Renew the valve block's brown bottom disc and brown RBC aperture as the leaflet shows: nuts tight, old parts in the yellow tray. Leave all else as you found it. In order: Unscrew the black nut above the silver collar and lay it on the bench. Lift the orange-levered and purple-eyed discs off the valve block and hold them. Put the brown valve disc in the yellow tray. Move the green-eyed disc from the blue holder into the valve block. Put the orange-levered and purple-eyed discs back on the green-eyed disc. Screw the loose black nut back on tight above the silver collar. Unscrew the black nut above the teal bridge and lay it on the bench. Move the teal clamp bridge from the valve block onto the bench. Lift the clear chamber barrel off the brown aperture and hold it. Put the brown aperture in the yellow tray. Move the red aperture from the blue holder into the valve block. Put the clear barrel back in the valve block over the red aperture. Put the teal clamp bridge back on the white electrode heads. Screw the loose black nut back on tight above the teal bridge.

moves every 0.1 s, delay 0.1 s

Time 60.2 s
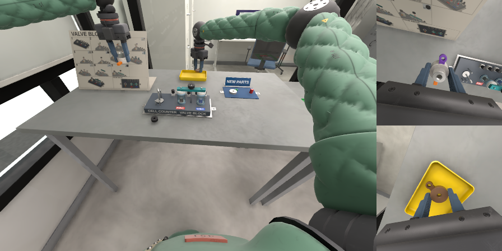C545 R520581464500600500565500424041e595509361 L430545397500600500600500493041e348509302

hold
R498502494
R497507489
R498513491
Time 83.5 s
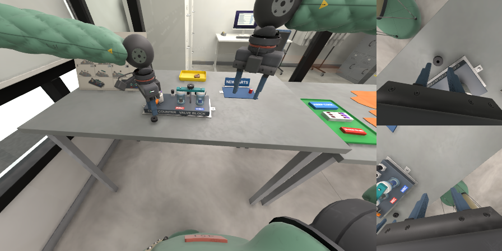C544 R550553339500600500583500444056e671504303 L466580349500600500441500581039e353495301

L500509497500495500500
L500504499
L499502499
hold
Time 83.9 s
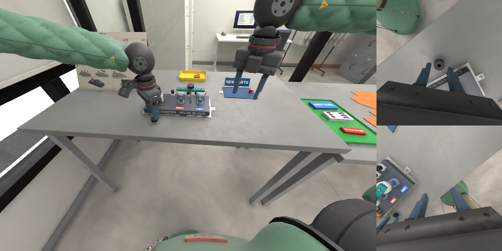C544 R550553339500600500583500444056e671504303 L466583348500600500437500578039e354496302

hold
hold
L499504498
L499509498
L499512499
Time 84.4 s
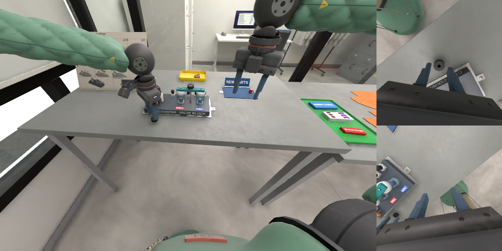C544 R550553339500600500583500444056e671504303 L466584348500600500437500578039e353496302

L499511499
L500508499
L500503499
hold
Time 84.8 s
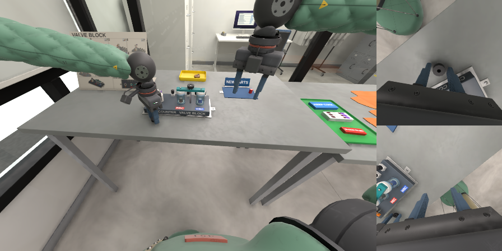C544 R550553339500600500583500444056e671504303 L466589348500600500437500578039e354499304

L499500499
L499500499500499499481
hold
hold
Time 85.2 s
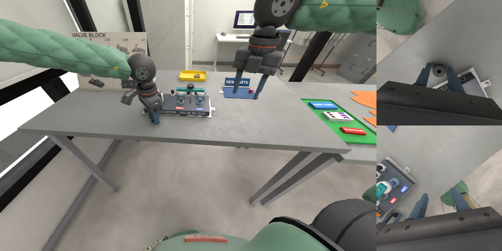C544 R550553339500600500583500444056e671504303 L466590348500600500437500578039e353499304

hold
hold
hold
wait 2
L500492499
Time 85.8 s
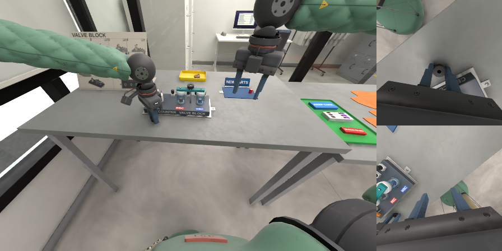C544 R550553339500600500583500444056e671504303 L466590348500600500437501577028e353499304

L500485499500497500500e503492498
L499479500500487500500
L499475502501476500500
L500475505500469500500
